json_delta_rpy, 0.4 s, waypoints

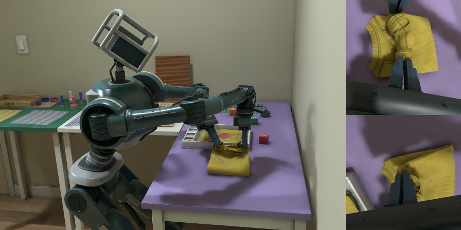R 497 107 863, 0 -7 -100, 6 -100 7, 3. L 387 101 865, 52 -33 -79, -26 -94 22, 5. Base. Camera 646 -1453 1497, -26 92 -31, 96 26 -5

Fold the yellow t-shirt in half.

{"right": {"position": {"x": -1.2, "y": 14.4, "z": -24.0}, "rotation": {"roll": 0.0, "pitch": -0.1, "yaw": 0.0}, "grip": 0.00}, "left": {"position": {"x": -1.1, "y": 14.2, "z": -23.7}, "rotation": {"roll": -1.2, "pitch": -0.1, "yaw": 0.1}, "grip": 0.00}, "base": {"forward": 0.3, "left": 0.0, "turn_left": 0.0}}
